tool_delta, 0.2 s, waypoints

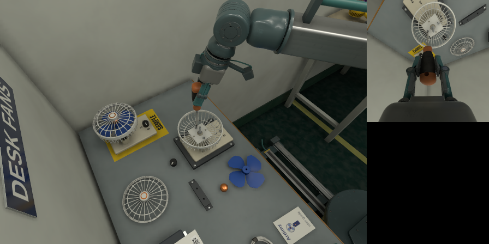R 25 462 415, -28 96 1, -6 0 -100, 32. Base. Camera 1518, -3 82 57, 100 4 0

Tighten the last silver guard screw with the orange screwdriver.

R500497504487499455468 B501500500
